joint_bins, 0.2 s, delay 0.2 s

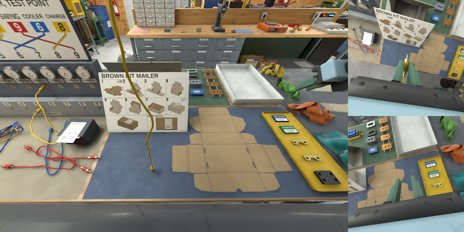R joints 85 77 -44 111 -105 84 -149, 503 -441 308, 58 0 -82, 0 -100 0, 27. L joints 152 18 -85 74 -64 111 -117, 434 90 552, 24 1 -97, 2 -100 -1, 14. Torso joints 476. Base. Head 0 47. Camera 144 0 547, 68 0 -73, 0 -100 0

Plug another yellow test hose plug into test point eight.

128 128 128 128 128 128 128 63 125 131 127 133 124 125 127 0 128 128 128 128 128 128
